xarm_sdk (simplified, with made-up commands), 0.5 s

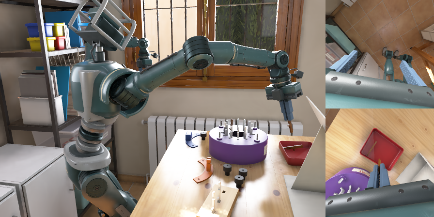R 539 -544 152, 19 -18 -97, 12 -97 20, 4. L 385 325 186, 0 0 -100, 0 -100 0, 110. Base. Camera -310 -1176 465, 46 85 -27, 88 -48 -3
right.set_servo_cartesian([539.5, -544.2, 151.5, 168.2, -9.4, 9.0])
right.set_gripper_position(30)
left.set_servo_cartesian([384.5, 324.5, 186.2, -180.0, 0.0, 0.0])
left.set_gripper_position(850)
base.move(0.0, 0.0, 0.0)

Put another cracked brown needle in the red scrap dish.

right.set_servo_cartesian([585.7, -572.9, 108.5, 177.5, -21.4, -34.6])
right.set_gripper_position(1)
base.move(-0.1, 0.0, 0.0)
